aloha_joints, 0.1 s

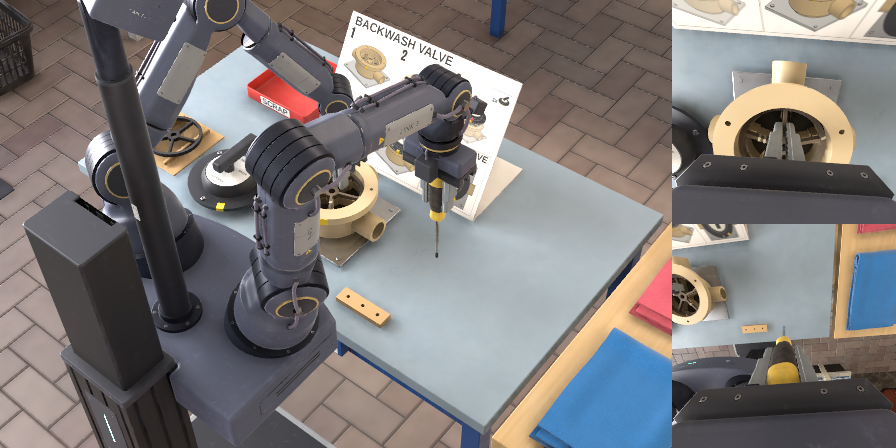R joints 35 -10 28 110 -16 77 -4, 315 -305 345, -1 0 -100, 0 -100 0, 29. L joints -27 52 -5 100 -24 38 43, 444 27 85, 0 0 -100, -1 -100 0, 4. Torso joints 566. Base. Camera -645 -980 1540, 50 47 -73, 65 -76 -5
[-0.464, 0.909, -0.091, 1.743, -0.410, 0.668, 0.743, 0.04, 0.608, -0.177, 0.485, 1.925, -0.273, 1.340, -0.072, 0.26, 0.566, 0.000, 0.000, 0.000]

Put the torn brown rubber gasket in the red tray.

[-0.469, 0.881, -0.086, 1.744, -0.405, 0.697, 0.737, 0.00, 0.607, -0.178, 0.484, 1.925, -0.272, 1.341, -0.073, 0.00, 0.566, 0.000, 0.000, 0.001]
